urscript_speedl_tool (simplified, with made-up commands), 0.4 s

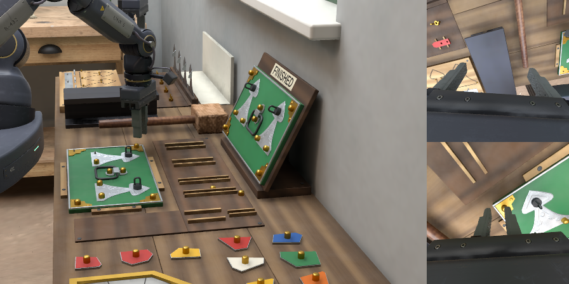R -178 541 1658, 0 100 0, -31 0 -95, 23. L -208 362 1903, 0 100 0, -13 0 -99, 110. Base. Camera 590, 0 32 95, 100 -1 0

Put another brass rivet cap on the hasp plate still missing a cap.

right: speedl(in_tool([0.182, 0.110, -0.028, 0.00, 0.00, -0.14]), a=5)
right: rq_move(202)
left: speedl(in_tool([0.000, 0.000, 0.000, 0.00, 0.00, 0.00]), a=5)
left: rq_move(0)
set_base([0.000, 0.000, 0.000])
